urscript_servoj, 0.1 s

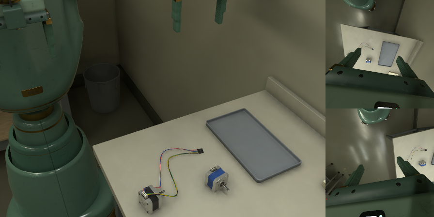R joints 130 13 -92 94 -98 112 -136, 415 -4 307, 2 0 -100, -1 100 0, 95. L joints 139 67 -106 101 162 -138 85, 430 386 309, 0 0 -100, 4 100 0, 101. Torso joints 301. Camera 1064 -27 661, -69 35 -63, 45 89 1
servoj([2.2623, 0.2294, -1.6142, 1.6452, -1.7041, 1.9610, -2.3742]) # right
rq_move(35) # right
servoj([2.4275, 1.1750, -1.8492, 1.7678, 2.8240, -2.4048, 1.4838]) # left
rq_move(21) # left
set_torso([0.301])

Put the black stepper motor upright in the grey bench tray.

servoj([2.2398, 0.2053, -1.6272, 1.6605, -1.7607, 1.8945, -2.3213]) # right
rq_move(63) # right
servoj([2.3023, 1.1549, -1.7667, 1.7642, 2.7161, -2.3012, 1.3114]) # left
rq_move(37) # left
